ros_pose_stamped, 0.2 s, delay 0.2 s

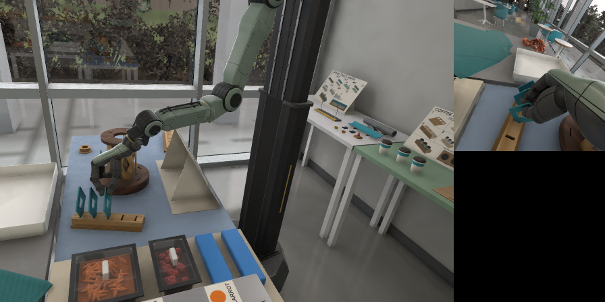R 697 88 890, 15 25 -96, 85 -53 -1, 1, tips 20 44 149, 31 65 150, 9 65 150, -13 49 79. Base. Camera 869 970 1486, -53 -73 -44, -84 54 11
pose: {position: {x: 0.6966, y: 0.0884, z: 0.8904}, orientation: {x: -0.866, y: -0.478, z: -0.129, w: 0.075}}
gripper: {position: 0.0014}
thumb: {thumb_x: 0.0196, thumb_y: 0.0444, thumb_z: 0.1491}
index: {index_x: 0.0310, index_y: 0.0647, index_z: 0.1501}
middle: {middle_x: 0.0085, middle_y: 0.0651, middle_z: 0.1500}
ring: {ring_x: -0.0134, ring_y: 0.0486, ring_z: 0.0794}
base: {forward: 0.0000, left: 0.0000, turn_left: 0.000}

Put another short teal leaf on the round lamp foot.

pose: {position: {x: 0.6974, y: 0.0878, z: 0.8985}, orientation: {x: -0.866, y: -0.478, z: -0.128, w: 0.075}}
gripper: {position: 0.0000}
thumb: {thumb_x: 0.0217, thumb_y: 0.0649, thumb_z: 0.1416}
index: {index_x: 0.0290, index_y: 0.0576, index_z: 0.1466}
middle: {middle_x: 0.0074, middle_y: 0.0580, middle_z: 0.1455}
ring: {ring_x: -0.0134, ring_y: 0.0487, ring_z: 0.0735}
